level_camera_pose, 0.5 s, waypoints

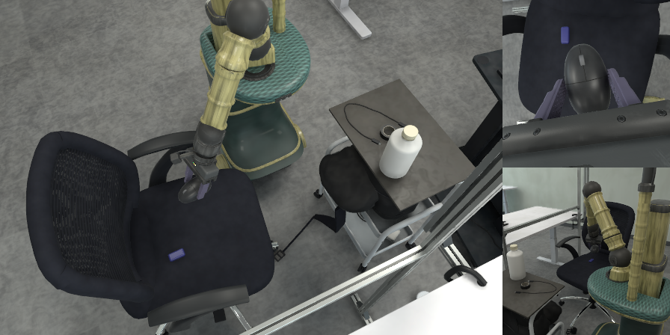R -254 1091 537, -36 88 -31, -60 3 80, 62. Camera 1813, -6 88 48, 100 7 0
R437773384464588469440503580062

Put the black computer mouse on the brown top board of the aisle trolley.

R482754394483589457408502539052
